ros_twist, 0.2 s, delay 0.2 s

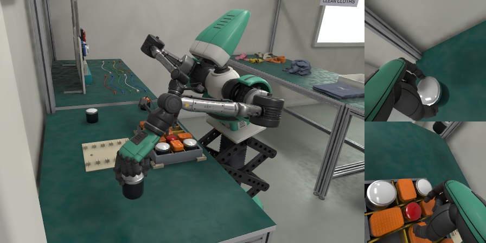R 413 116 99, 0 -1 -100, 76 65 0, 34, tips 15 13 125, 15 80 126, 7 44 70, -10 41 62, -22 40 57. L 680 447 149, 0 1 -100, -98 -21 0, 35, tips 16 -11 124, 15 -79 125, 6 -43 65, -10 -41 58, -21 -41 53. Camera 864 1050 590, -43 -81 -40, -89 45 5

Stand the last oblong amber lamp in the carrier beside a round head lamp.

right_twist: {linear: {x: 0.019, y: -0.278, z: -0.002}, angular: {x: -0.01, y: -0.01, z: 0.02}}
right_gripper: {position: 0.048}
right_thumb: {thumb_x: 0.000, thumb_y: 0.000, thumb_z: 0.000}
right_index: {index_x: 0.000, index_y: 0.000, index_z: 0.000}
right_middle: {middle_x: 0.000, middle_y: 0.000, middle_z: 0.000}
right_ring: {ring_x: 0.000, ring_y: 0.000, ring_z: 0.006}
right_little: {little_x: -0.002, little_y: 0.001, little_z: 0.005}
left_twist: {linear: {x: -0.185, y: -0.210, z: -0.001}, angular: {x: -0.02, y: 0.02, z: 0.28}}
left_gripper: {position: 0.021}
left_thumb: {thumb_x: 0.000, thumb_y: 0.000, thumb_z: 0.000}
left_index: {index_x: 0.000, index_y: 0.000, index_z: 0.000}
left_middle: {middle_x: 0.000, middle_y: -0.005, middle_z: -0.003}
left_ring: {ring_x: 0.000, ring_y: 0.000, ring_z: 0.000}
left_little: {little_x: -0.001, little_y: -0.005, little_z: -0.003}
